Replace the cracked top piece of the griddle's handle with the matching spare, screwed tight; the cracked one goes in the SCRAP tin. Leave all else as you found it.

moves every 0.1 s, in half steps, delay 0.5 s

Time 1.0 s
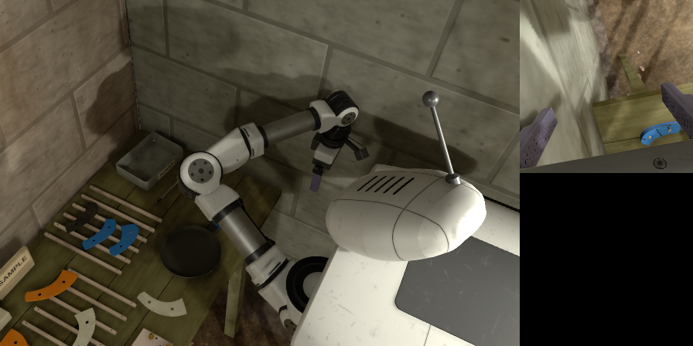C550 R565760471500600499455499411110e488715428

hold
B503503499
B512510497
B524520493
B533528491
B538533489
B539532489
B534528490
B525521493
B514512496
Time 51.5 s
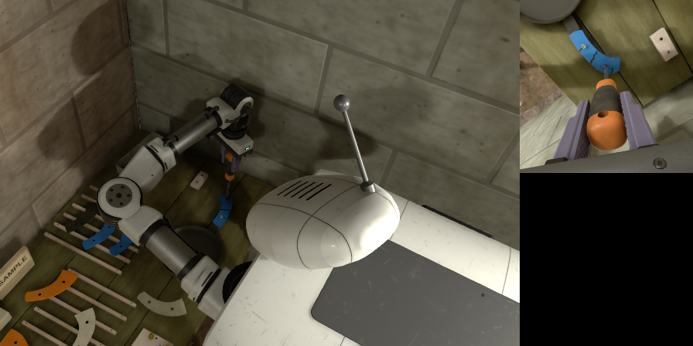C550 R505770483500600500444500583030e448727416

R500500500497616500500e500500500
R500500500500616500500e499508502
R500500500500614500500e500496497
R498498499499606502500e500494497
R501500498499568502500
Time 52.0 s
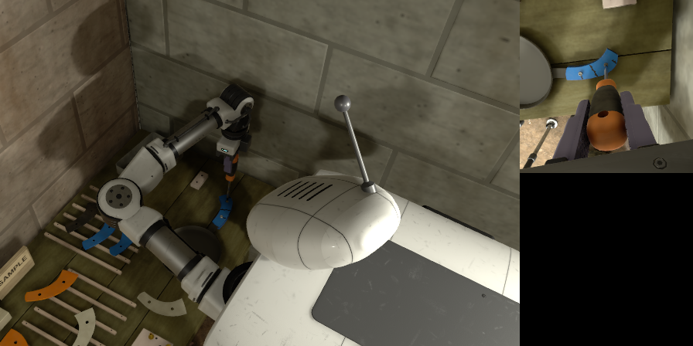C550 R505770483500600500546500589030e448727416

R502502501498526499500
R500500500
hold
hold
hold
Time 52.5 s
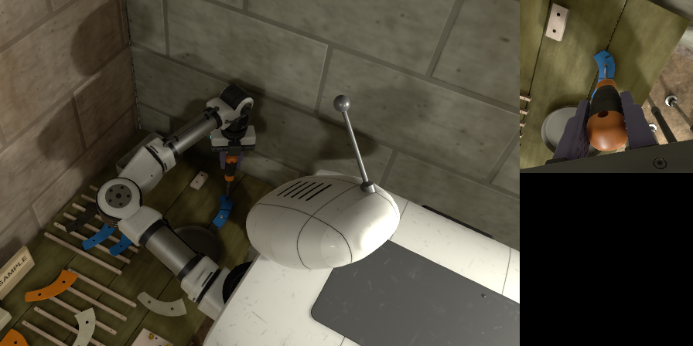C550 R505769483500600500600500506030e448727416

R499506502
R497512503500492500500
R499510502502452501500e498494496
R500504500502410501500e501478493
R500504500503388500500e504472493
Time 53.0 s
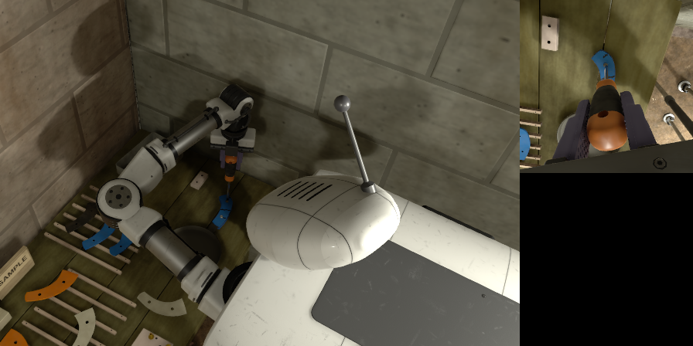C550 R506770483500600500600500494030e448728416

R499504502501382498500e503470490
R499504502501382498500
R500504500502382501500e506470492
R500504500502382501500e508464491
R499504502503382500500e503490497
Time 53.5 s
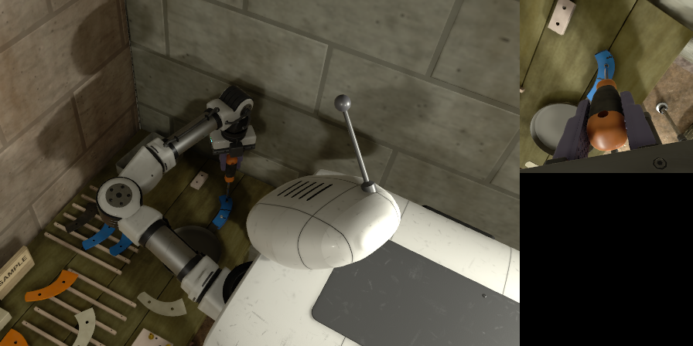C550 R505771483500600500593500538030e448726416

R499504502503382500500
R499504502501384498500
R499504502502384501500e499502502
R500502500502382501500
R500502500503382500500e498502499
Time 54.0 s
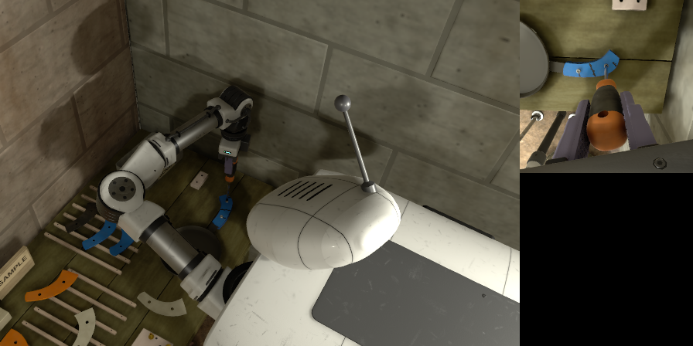C550 R505771483500600500510500600030e449718413

R498502499503382500500
R498502499501382498500e498504499
R497502500500384500500e497510503
R500502500500384500500
R500502500502382501500e500500500
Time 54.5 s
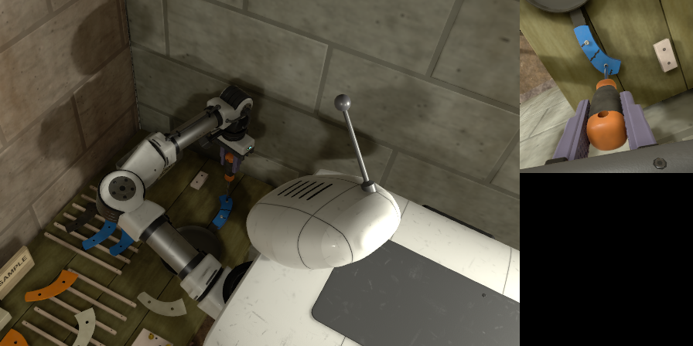C550 R505771483500600500417500555030e449717413

R500502500502382501500
R498502499503384500500e499506502
R498502499503384500500
R498502499500392500500
R500496500500440500500
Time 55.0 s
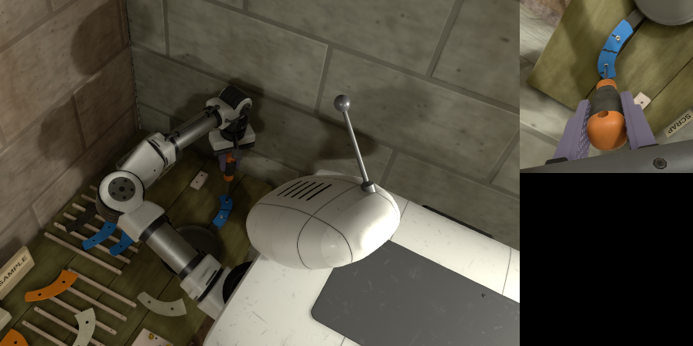C550 R505771483500600500412500452030e449717413

R500490500500498500500
R500490500499556502500
R500496500499596502500
R502500501499612502500e494532511
R502500501497614500500e498516506
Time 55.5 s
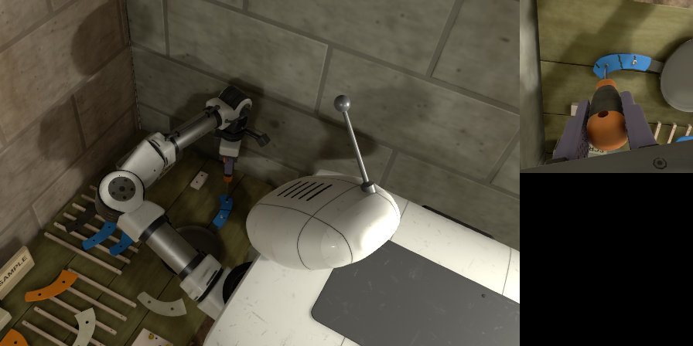C550 R505771483500600500494500400030e449716413

R502498501497614500500e499512504
R500500500498614499500
R500500500500614500500e496526507
R500500503499614502500
R502500501499616502500e501516508
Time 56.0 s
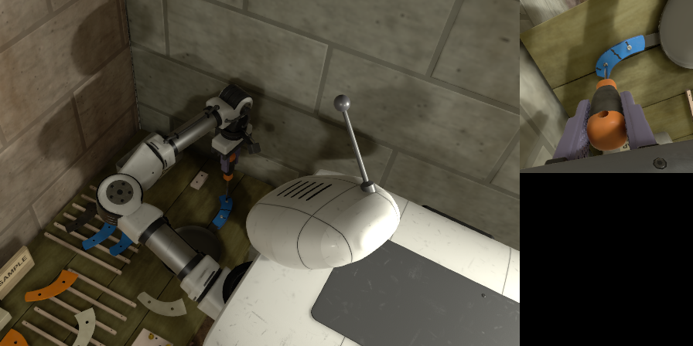C550 R505770483500600500432500427030e448721414

R500500500497616500500e500494497
R500498500499614502500e500494497
R500498500500614500500e499508502
R502500501498614499500e500494497
R500500500497614500500e501492498
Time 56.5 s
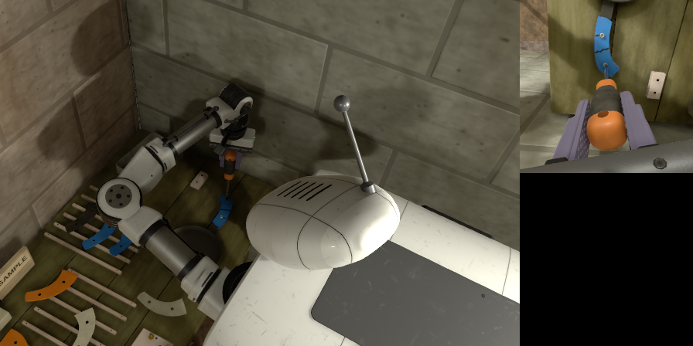C550 R505770483500600500403500523030e448727416

R500500500499616502500
R500500500500616500500e498500499
R500500500498614499500e501492498
R501498498499614502500e500506503
R501500498499616502500e500500500
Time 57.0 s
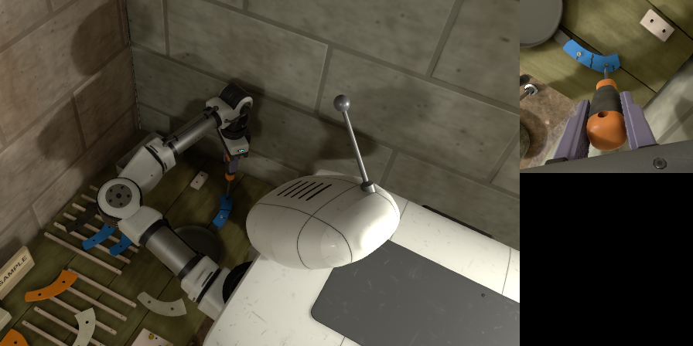C550 R505769483500600500473500596030e448727416

R498500499497616500500e499488494
R498500499498614499500
R500500500498606499500e499522507
R499500502500568500500
R500500500500526500500
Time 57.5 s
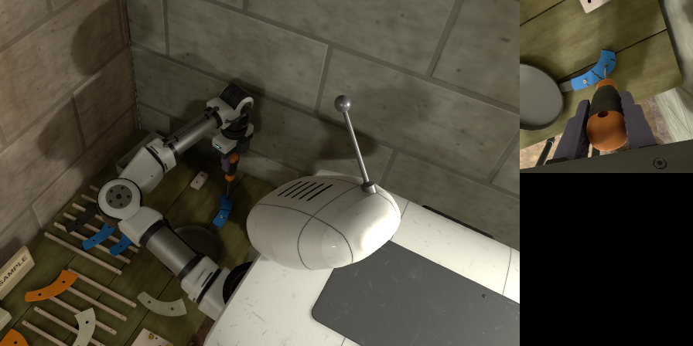C550 R505769483500600500571500570030e448728417

hold
hold
R500506500
R500512500500492500500
R500510500500454500500e500492497
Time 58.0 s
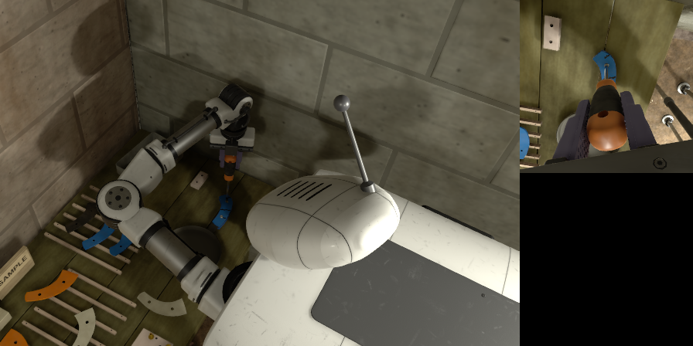C550 R505769483500600500600500495030e448729417

R502504501502410501500e502476494
R502502501502390501500
R499502502503386500500e502474491
R499502502501386498500
R499504502501386498500e503470490
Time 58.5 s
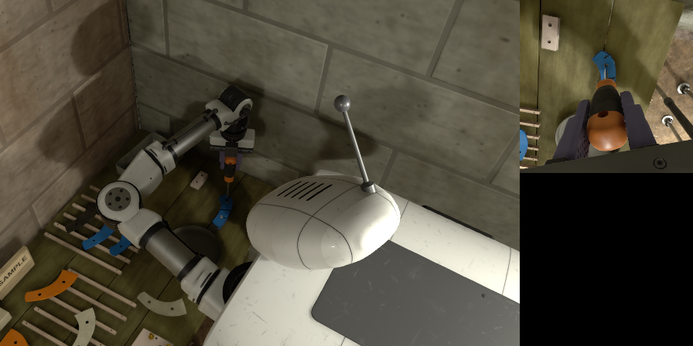C550 R505771483500600500600500500030e447730417

R500504500502386501500
R500504500502384501500e506466489
R499504502502386501500
R497504500501386498500e500496497
R497504500503386500500
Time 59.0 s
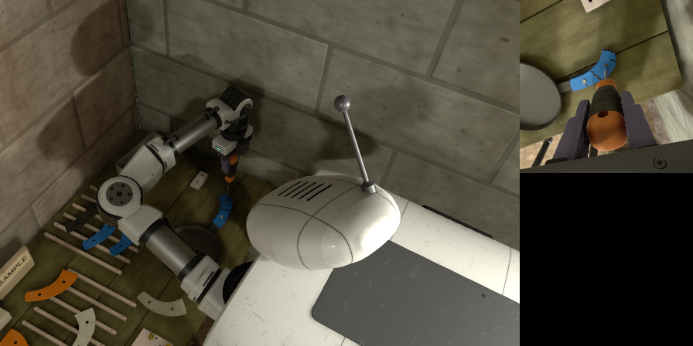C550 R505771483500600500553500585030e448724415

R500504500503386500500e499504502
R500504500502386501500
R500504500500386500500
R498504499501384498500e497508500
R498504499503384500500
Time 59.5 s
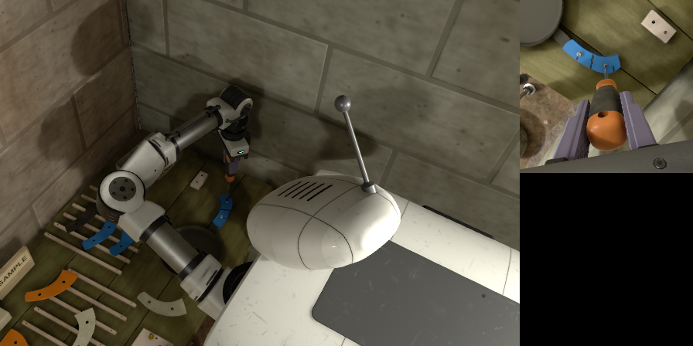C550 R505771483500600500452500588030e449718413

R498504499500386500500e498504499
R498504499500386500500e499506502
R498504499500386500500
R500504500500394500500e497510503
R500504500500432500500
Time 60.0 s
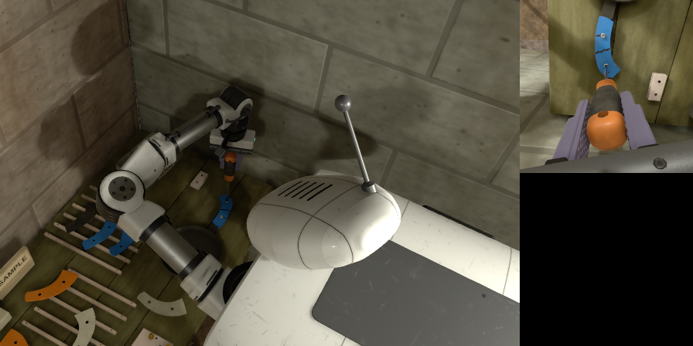C550 R505771483500600500400500501030e449717413

hold
R498504499500496500500
hold
hold
R500490500
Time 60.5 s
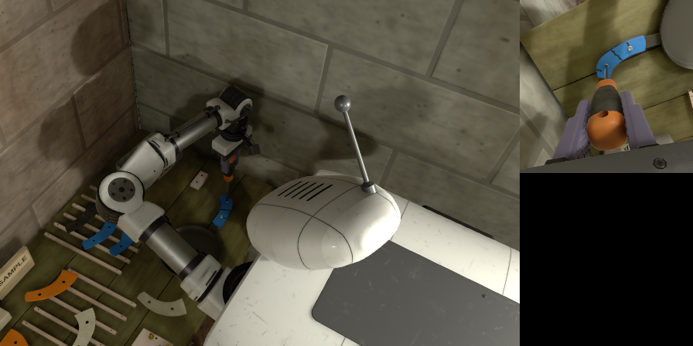C550 R505771483500600500445500417030e449718413

R501478498499510502500
R499472486499548502500
R493476471500590500500
R487482456498610499500e473528476
R486488447497614500500e471526469
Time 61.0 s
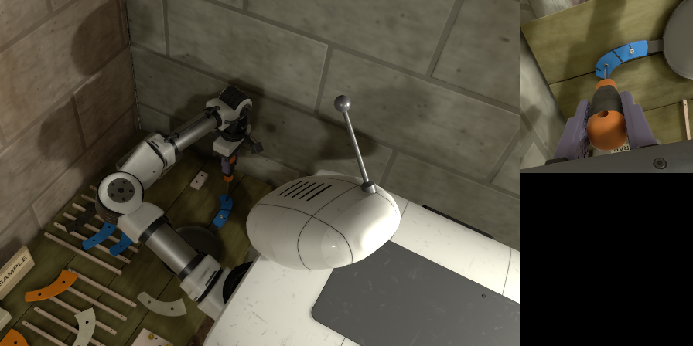C550 R505771483500600500449500414030e449718413

R488494451499614502500e477516468
R492498462499614502500e483502470
R496500479497614500500e492506488
R499500494497616500500e498498496
R500500500497616500500e500504503
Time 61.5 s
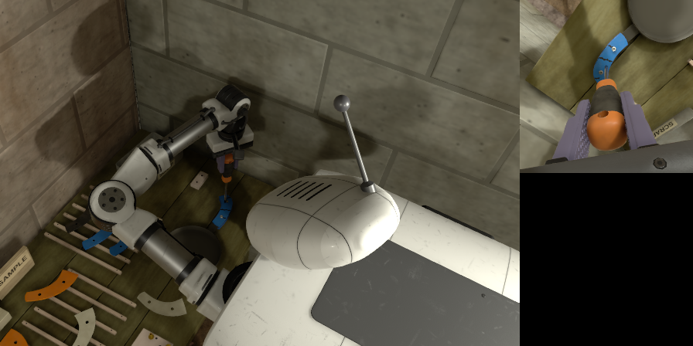C550 R503765476500600500407500463030e446721410

R500498500499614502500e501494498
R500500500500614500500e500502500
R500500500499614502500e500498500
R500500500497614500500e500498500
R501500498497614500500e499504502
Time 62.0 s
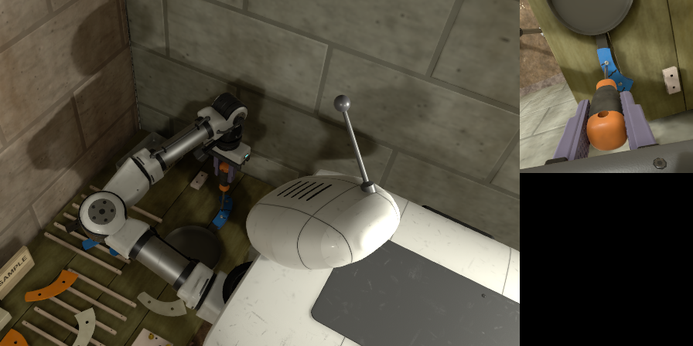C550 R502765469500600500423500563030e442724405

R501500498498614499500e498502499
R500500500500616500500e500506503
R500500500500616500500e501496498
R500500500498614499500e500502500
R498502499497614500500e500496497
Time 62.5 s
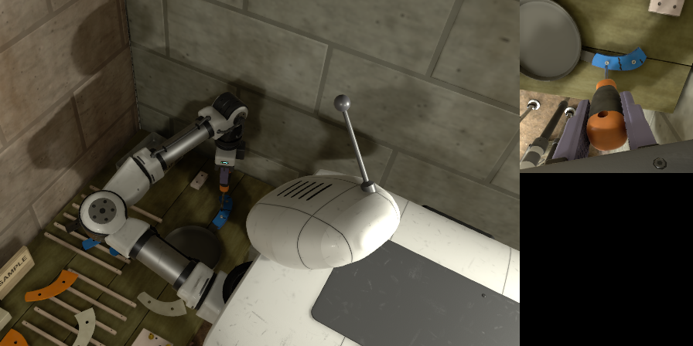C550 R502764469500600500517501599030e442723405

R500508500500606500500e500502500
R500506500500568500500e497504497
R500502500500526500500
hold
hold
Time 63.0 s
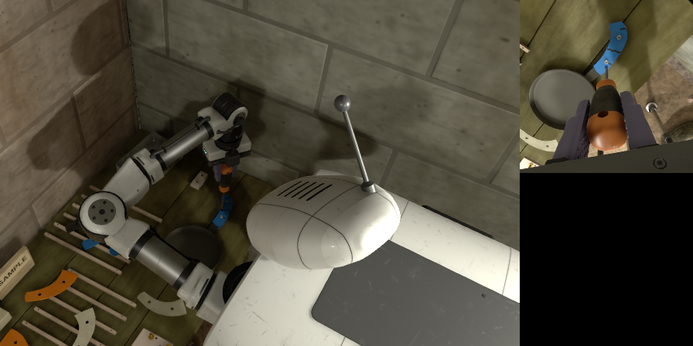C550 R502765469500600500594500533030e442724405

R500508500
R500518500
R500526500
R500528500
R500522500
R499512502500496500500
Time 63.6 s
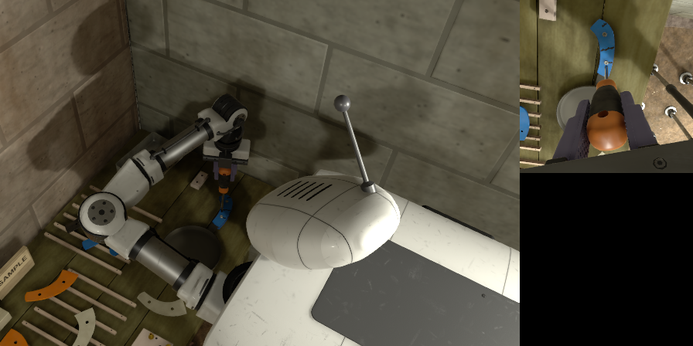C550 R502766469500600500600500493030e442724405

R500506500500478500500e501492498
R500506500500456500500
R500506500500446500500e502482494
R500506500500444500500
R500506500500442500500
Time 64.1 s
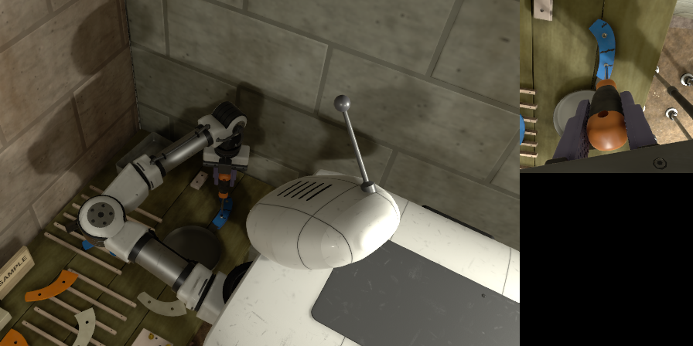C550 R502771469500600501600500493030e441728405

R500506500500442500500e502482494
R497506500500442500500
R497506500500442500500e504480493
R500506500500442500500
R500506500500444500500
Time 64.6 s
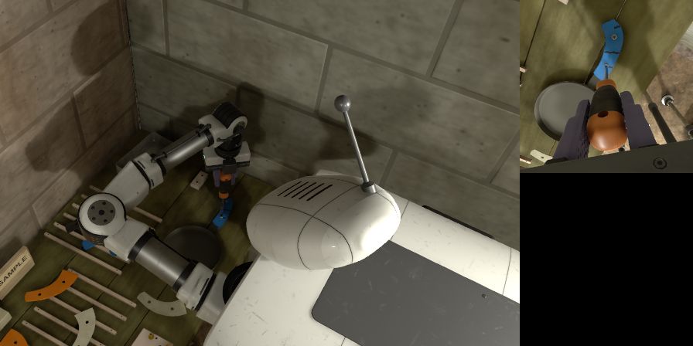C550 R502771469500600501596500529030e441724404

R500506500500444500500e505480494
R500504500500442500500e501494498
R500504500500442500500e496514505
R500500500500508500500e501496498
hold
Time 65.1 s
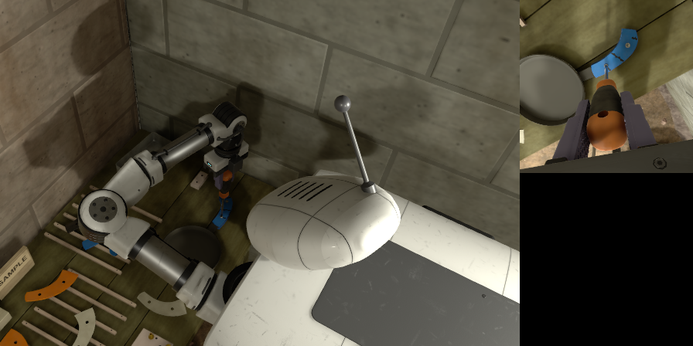C550 R502771469500600500568500574030e442719402

R500500500
hold
hold
R500512500
R499522502500498500500
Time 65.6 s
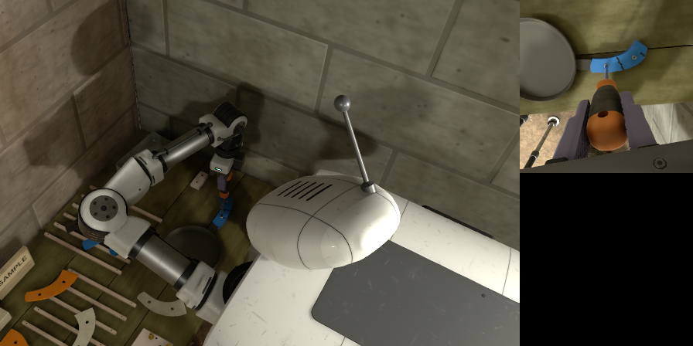C550 R502771469500600500539500592030e443718402

R499524502498488499500
R497524503498472499500
R499524502500448500500e494514501
R499524502501432498500e493520502
R499524502500452500500
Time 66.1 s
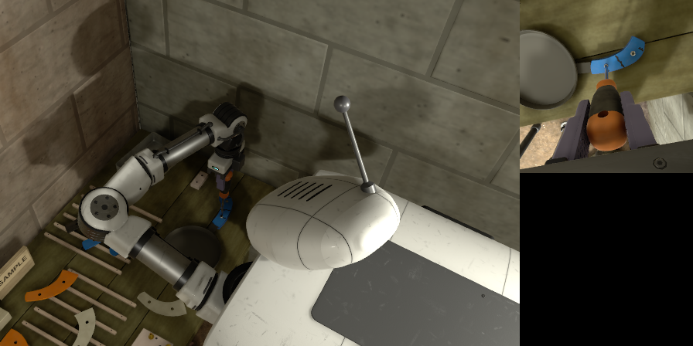C550 R502771469500600501545500589030e443717402

hold
R497524500500496500500
R497524500
hold
R499524502500492500500
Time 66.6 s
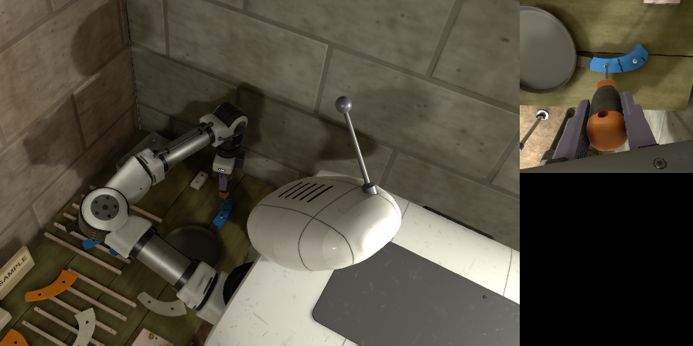C550 R502771469500600500513500599030e443718402

R496524502500454500500
R496524502501412498500e496516502
R496524502501390498500e497510500
R496522502501386498500e496514502
R497514500501388498500e497504497
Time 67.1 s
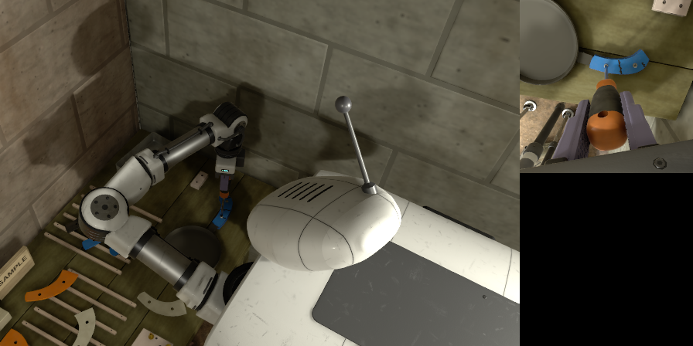C550 R502771469500600500505500600030e443718402

R497506500502392501500e498504499
R497504500502394501500e499506502
R497504500502394501500
R497504500502394501500e500498500
R498504499502394501500
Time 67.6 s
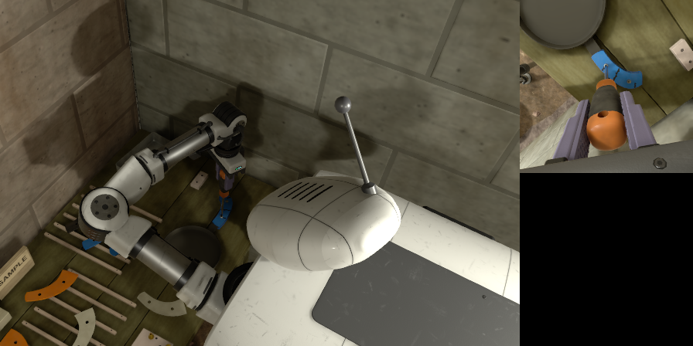C550 R502771469500600500436500577030e443718402

R498504499500394500500e500500500
R498504499500394500500e499504502
R498504499500394500500
R498504499502394501500e499504502
R498504499502394501500
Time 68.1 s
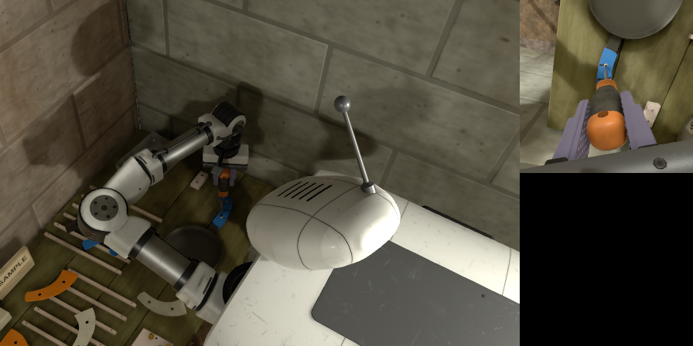C550 R502771469500600500400500490030e442718402

R500502500500404500500e499510504
R500498500e498516506
R500492500499500502500e498516509
R498490499499554502500e498512506
R500496500499594502500e498514506
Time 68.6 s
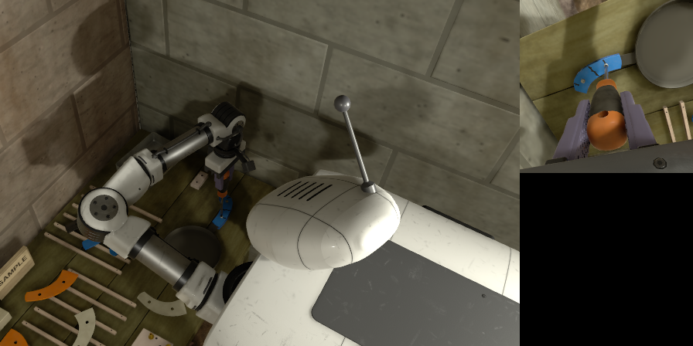C550 R502771469500600501452501412030e442718401

R499500502498612499500
R499500502498614499500e496534512
R500500500499614502500
R502500501499614502500e501508506
R502500501497614500500e502496501
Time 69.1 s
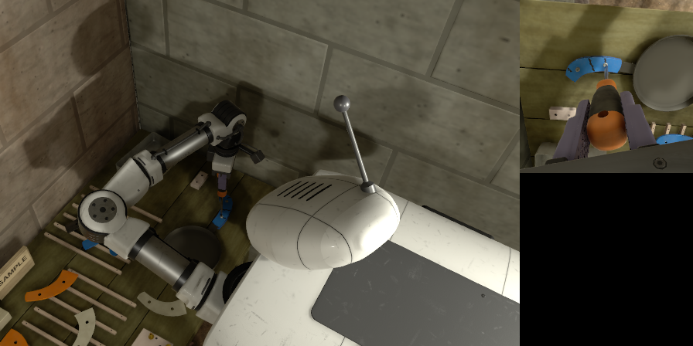C550 R501770469500600500475500403030e442721403

R499500502497614500500e499504502
R500500500500616500500e500500500
R502500501500616500500e500500500
R503500500499614502500e502498501
R502500501497614500500e500498500
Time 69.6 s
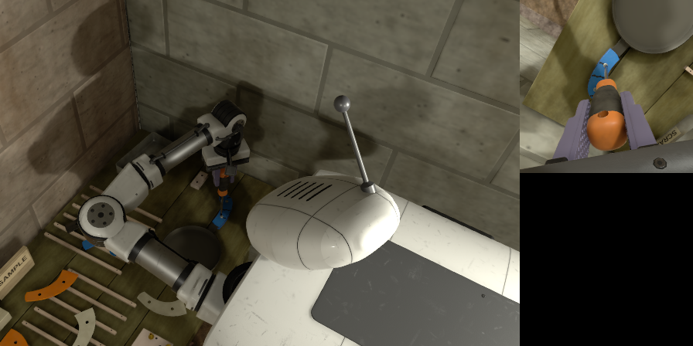C550 R501770469500600500404500473030e441727405

R500500500498616499500e500506503
R501500498498616499500e500496497
R501500498500614500500e502500501
R500500500499614502500e500504503
R500500500499616502500e500494497
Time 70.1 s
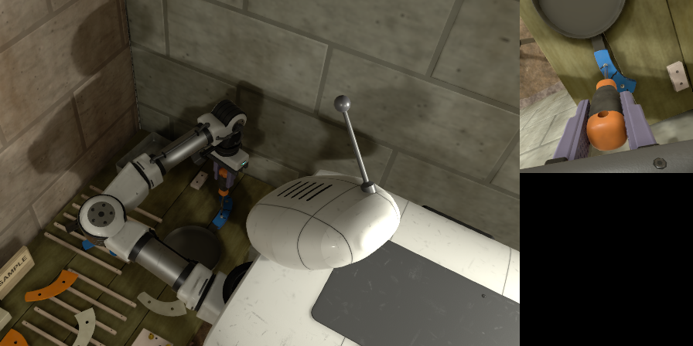C550 R502770469500600500430500571030e441727405

R500500500500614500500e500502500
R501500498498614499500e500496497
R501500498497616500500e500498500
R500500500499616502500e499506502
R500500500498606499500e497510500
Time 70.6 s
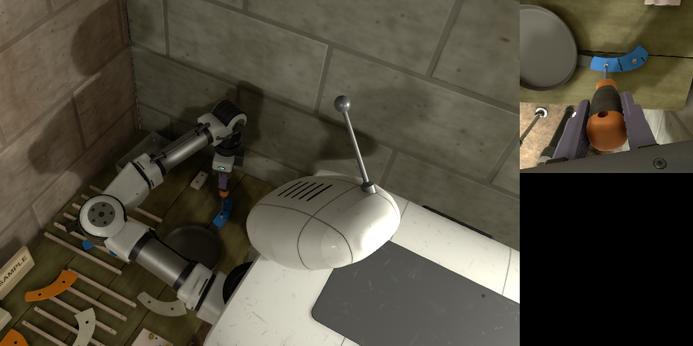C550 R502770469500600500528500596030e441728405

R500500500498566499500
R500498500500526500500
hold
hold
R500508500
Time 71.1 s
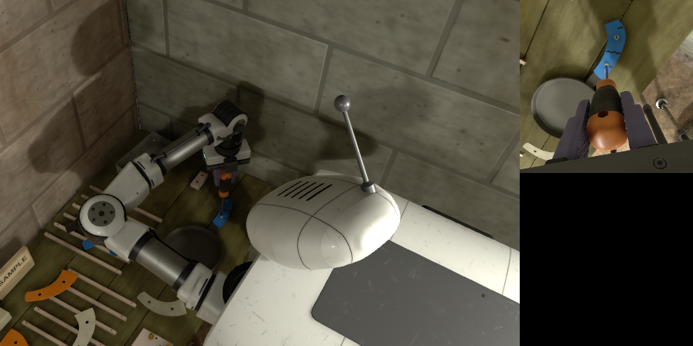C550 R502770469500600500598500522030e441727405

R500514500500492500500
R500510500500452500500e501488496
R500504500500408500500e502474491
R499504502501386498500e504466488
R499504502501382498500
